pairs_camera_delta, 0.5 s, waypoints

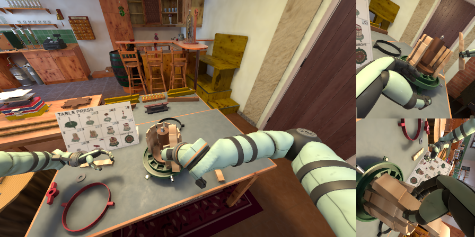R -15 130 461, 18 10 98, -98 9 18, 25, tips 12 20 104, 20 58 105, 5 58 105. L -327 202 535, 85 47 -24, -49 53 -69, 42, tips 13 -12 104, 20 -66 105, 5 -67 106. Base. Head 0 32. Camera 629, -1 -78 -62

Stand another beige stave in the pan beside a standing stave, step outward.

R: position x=-44 y=+29 z=+8 rotation rx=+20.1 ry=+1.5 rz=-1.1 grip=-15 thumb thumb_x=+1 thumb_y=+21 thumb_z=-7 index index_x=-1 index_y=-10 index_z=-3 middle middle_x=-1 middle_y=-9 middle_z=-4 | L: position x=-1 y=+0 z=+0 rotation rx=+0.0 ry=+0.1 rz=+0.0 grip=+1 thumb thumb_x=+0 thumb_y=+0 thumb_z=+0 index index_x=+0 index_y=+0 index_z=+0 middle middle_x=+1 middle_y=+1 middle_z=-1 | base forward=+0 left=+0 turn_left=+0.0 | head pan=-0.2 tilt=+0.0
